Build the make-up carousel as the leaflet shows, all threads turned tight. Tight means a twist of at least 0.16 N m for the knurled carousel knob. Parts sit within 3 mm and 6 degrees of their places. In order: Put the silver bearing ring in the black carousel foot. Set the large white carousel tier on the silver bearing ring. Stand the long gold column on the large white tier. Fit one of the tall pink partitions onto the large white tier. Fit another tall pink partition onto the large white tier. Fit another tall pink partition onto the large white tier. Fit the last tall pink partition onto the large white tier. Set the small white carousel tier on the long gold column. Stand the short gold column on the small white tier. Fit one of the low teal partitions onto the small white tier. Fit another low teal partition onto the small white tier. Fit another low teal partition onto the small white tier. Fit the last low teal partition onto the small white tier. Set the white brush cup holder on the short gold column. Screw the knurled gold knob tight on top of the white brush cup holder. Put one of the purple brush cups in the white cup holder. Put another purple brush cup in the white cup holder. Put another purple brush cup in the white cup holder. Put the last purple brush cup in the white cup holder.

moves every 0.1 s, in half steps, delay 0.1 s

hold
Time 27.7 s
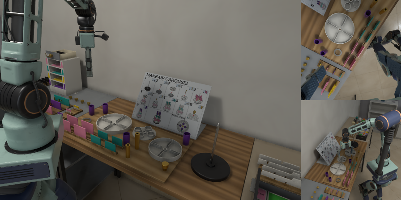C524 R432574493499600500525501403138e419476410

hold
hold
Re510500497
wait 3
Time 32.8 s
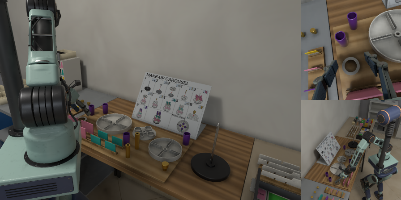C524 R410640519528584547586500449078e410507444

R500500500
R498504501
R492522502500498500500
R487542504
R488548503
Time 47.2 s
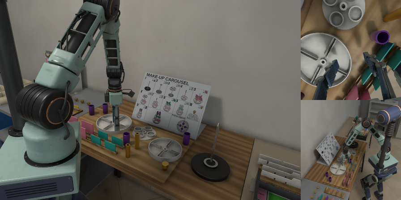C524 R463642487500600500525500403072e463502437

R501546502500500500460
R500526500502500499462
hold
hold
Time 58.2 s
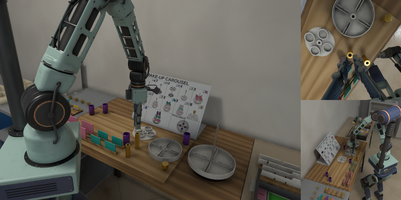C524 R491622459500600500525500403016e469486406

R500500500500500500526
R500500500
hold
hold
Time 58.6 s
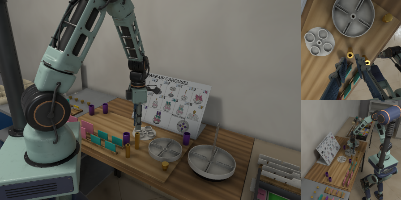C524 R491622459500600500525500403039e469486406

hold
hold
R500502500
R501516502
R504532505
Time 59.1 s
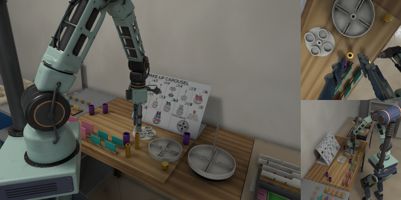C524 R491623459500600500525500403042e470486407

R504546505
R502552504
R498544501
R500530500
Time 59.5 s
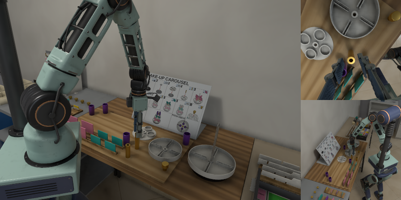C524 R492633460500600500525500403042e474491413

R500514500
R500504500
R500500500
hold
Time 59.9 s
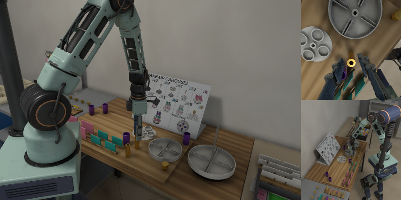C524 R492635460500600500525500403042e475492414

R500500500500498500460
R500500500500498500460
R500500500500500500460
hold
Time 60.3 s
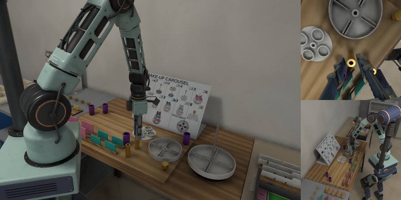C524 R492635460500600500525500403022e475492414

hold
hold
R500496500
R500474500
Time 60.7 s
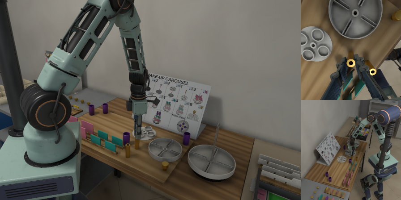C524 R492635460500600500525500403021e475492414

R499450498
R503446492
R513454485
R541452478
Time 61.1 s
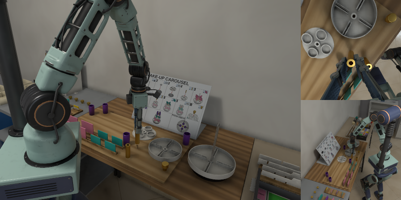C524 R493625458500600500525500403021e470487407

R566448471
R579444466
R584440467
R584440467
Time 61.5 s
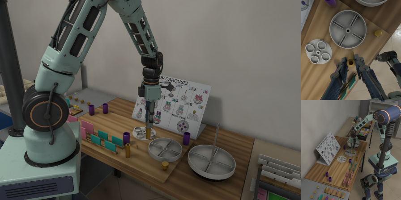C524 R509612451500600500525500403021e471484398

R586438466
R585440464
R585440464
R585440464
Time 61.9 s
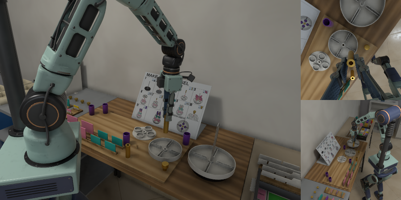C524 R528599444500600500526500403021e473484392

R586438466
R584440467
R586440467
R587444469
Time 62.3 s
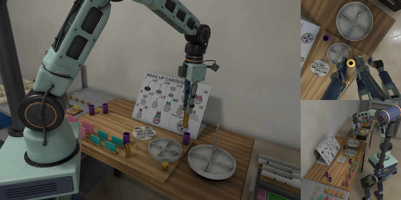C524 R547585437500600500526500403021e478486390

R590448475
R598464495
R596482516
R579498526499502498500
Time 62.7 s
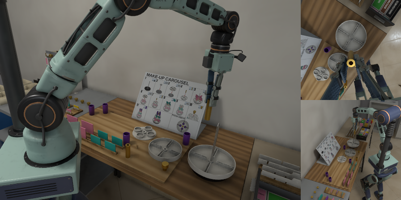C524 R567577435499600500526501403021e491496392

R553506523
R526506517
hold
hold
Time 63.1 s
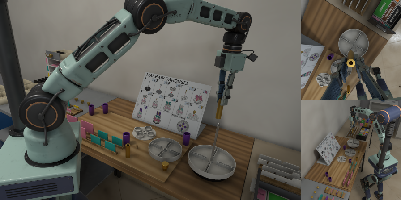C524 R574578438500600500525500403021e497503396

hold
R500502482e502496481
R500506467501500502500e500492471
R499512470e498492481
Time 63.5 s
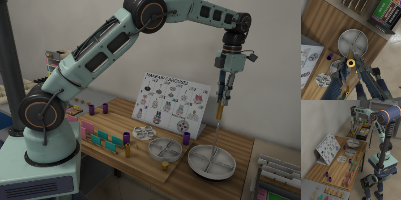C524 R574578435500600500525500403021e497502393

R499518489
R499522498
R500522500
R500522500
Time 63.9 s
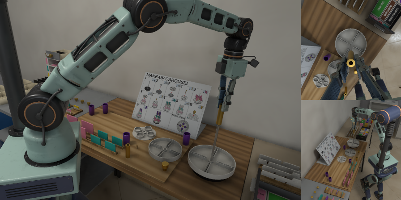C524 R574583433500600501525501403021e497502392

R500520500
R500512500
hold
hold
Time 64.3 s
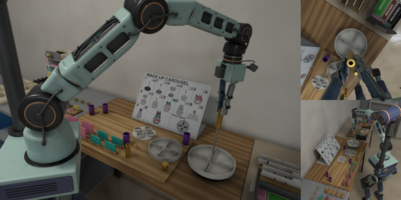C524 R574586433500600501525501403021e498502392

hold
R500522500
R500548500
R500568500
R500576500
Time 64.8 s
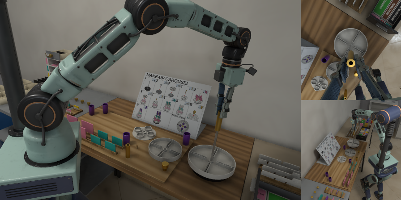C524 R574593433500600500525501403021e499504393

R500578500
R501580502
R501580502
R499578503
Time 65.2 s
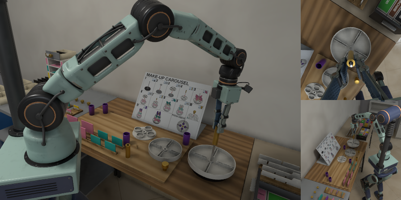C524 R574610433499600500525501403021e504509394

R499572503
R501566502
R501548502
R499530503
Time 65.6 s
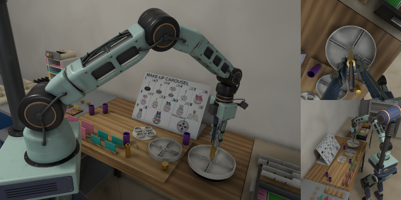C524 R574626433499600501525501403021e507515395

R499514503
hold
hold
R499504503500500500514
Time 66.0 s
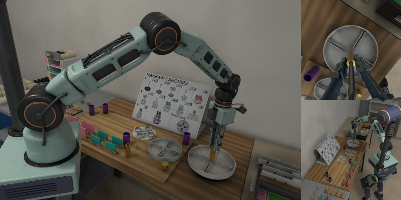C524 R574628433500600500525500403021e508515395

hold
hold
hold
hold
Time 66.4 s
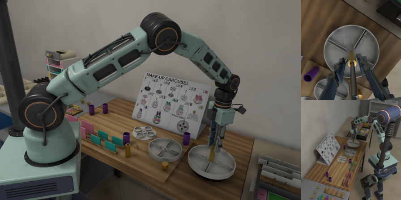C524 R574628434500600500525500403035e508516396

hold
R499486498
R499460498
R487438495500502500500
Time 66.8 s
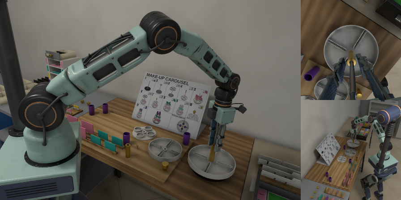C524 R574625433500600500525500403035e506513395

R464426490500508500500e461444479
R442424490500512500500
R427426491500514500500
R417444502501516502500
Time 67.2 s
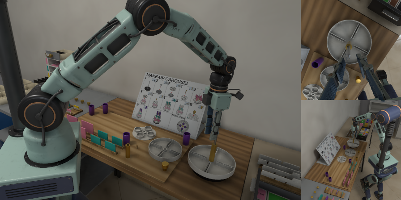C524 R563608431501600501517501401035e495499391

R407470518501516502500
R402498536499516503500
R402518545499516503500
R407528547499514503500
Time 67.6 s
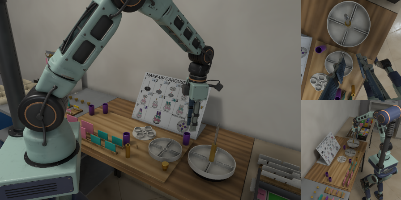C524 R542606438501600501505501400035e482489393

R408530549500514500500
R408530549500514500500
R407530547501514502500
R410530548501514502500
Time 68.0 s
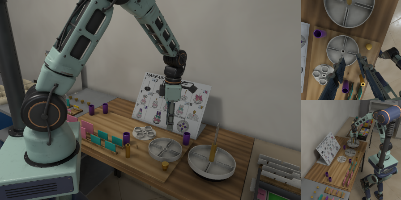C524 R521613448501600500494500400035e475486399

R408530549501514502500
R408530549500514500500
R408530549500514500500
R408528549501514502500
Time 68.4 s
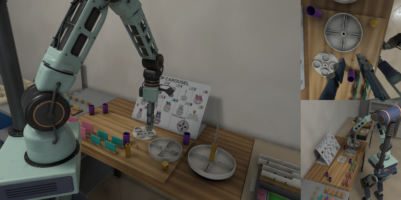C524 R501620459501600500483500401035e469486407

R409526546501514502500
R406524545501514502500
R402522545500514500500
R400516546500514500500
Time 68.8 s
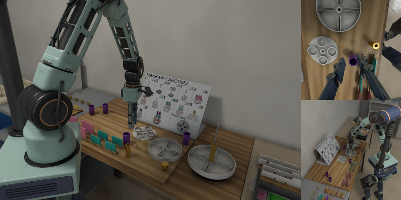C524 R480625468501600500472500404035e462487416

R400512541501514502500
R401508539503514501500
R401504539503514501500e462504527
R398500538501514502500e462506527
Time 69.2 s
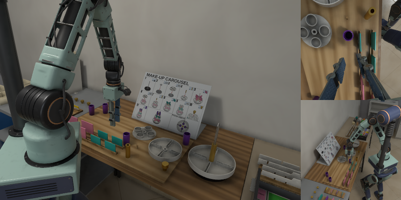C524 R458627477501600500462500407035e453488423

R397498536500514500500e457506525
R397496536500514500500e453506522
R401494534501514502500
R413496531501512502500
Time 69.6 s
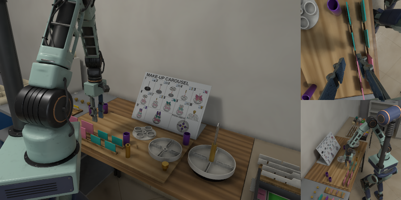C524 R435626484501600500453500412035e442489428

R432498524501510502500
R460498515
R485498505
hold
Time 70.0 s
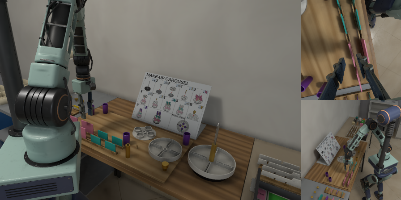C524 R425626488500600500449500414035e437491430

hold
hold
R501526497500500500485
R501554493
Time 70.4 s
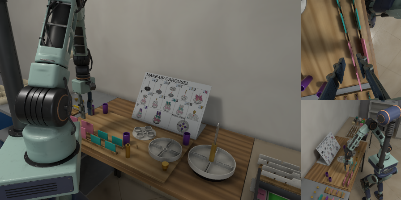C524 R425628487500600500449500414035e437491432

R502560495500502500500
R501550497
R499528498
hold
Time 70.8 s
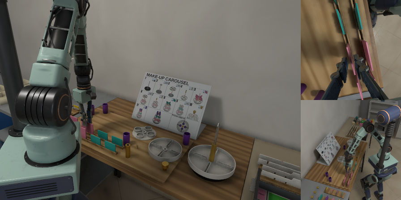C524 R425639487500600500448500415020e437496438

R500500500
hold
R500500500500500500480
hold
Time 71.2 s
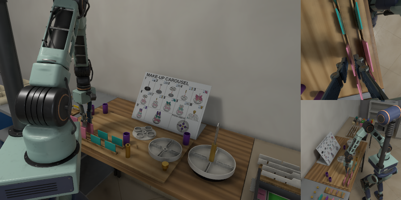C524 R425639487500600500448500415019e437496438

hold
hold
hold
hold
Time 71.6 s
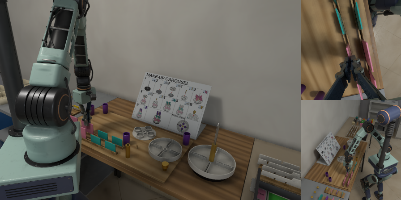C524 R425639487500600500448500415003e437496438

R500496500
R500472500
R502444499
R517420494
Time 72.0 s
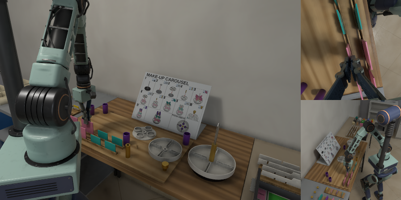C524 R426633487500600500448500415003e437493434

R537408489
R554410483
R566422480
R583450478
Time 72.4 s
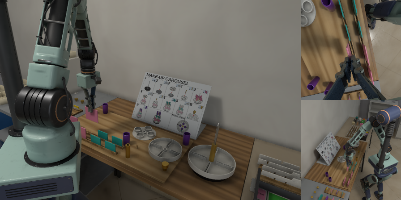C524 R436614483500600501448500415003e441484419

R600476477
R605498474
R607508473
R608510475499500498500
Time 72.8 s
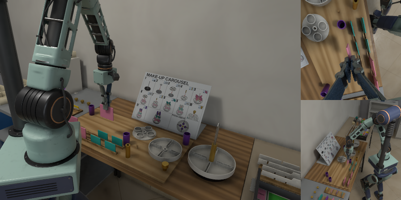C524 R459611478499600500448500415003e448482414

R608510475
R608510475
R605508474
R607508473
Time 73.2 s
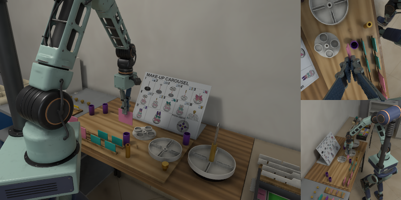C524 R482613473500600500448500415003e457484413

R607510473
R608510475
R605510474e553520495
R605508474
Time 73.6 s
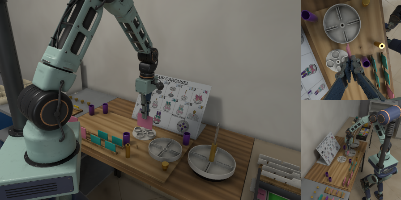C524 R506615467500600500448500415003e468488413

R608508475
R608510475
R605510474
R603510475
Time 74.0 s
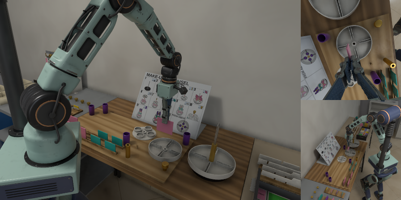C524 R529617462499600500448500415003e480495413

R606510476
R608510475
R607508473
R603508475
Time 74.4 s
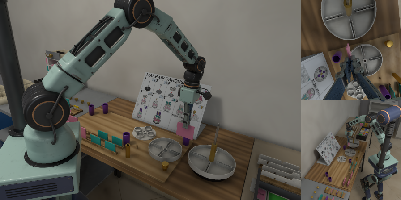C524 R553620457499600500448500415003e492505412

R605510474
R604512472
R602510467
R594510451
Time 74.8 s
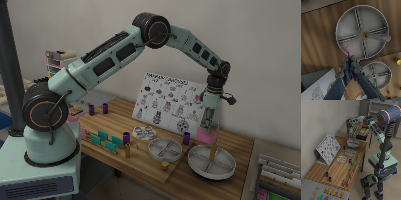C524 R576622450499600500448500415003e505519411

R578512432
R553514412
R526512406499502498500
R506508420
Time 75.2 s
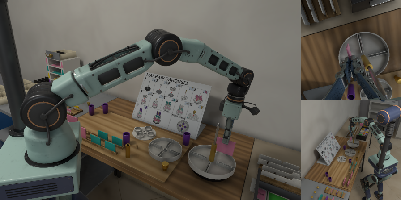C524 R588625433500600501448501415003e511525403

R497504444
R497504470
hold
hold
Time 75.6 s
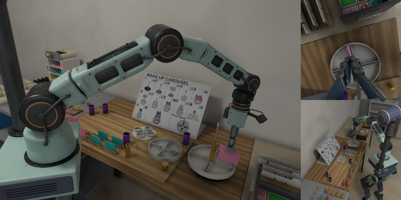C524 R588625425501600500447501415003e511522399

hold
hold
R491504504
R485510510500498500500
